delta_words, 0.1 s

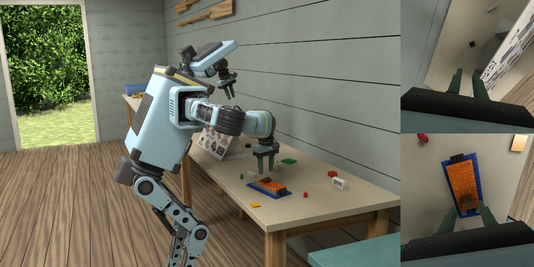R 270 527 1469, 0 100 0, -85 0 -53, 49. L 181 289 2173, 30 95 10, -80 30 -52, 24. Base. Camera 615, -1 23 97, 100 4 0

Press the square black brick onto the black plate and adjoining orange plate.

R right 0 L right 0 B505502506
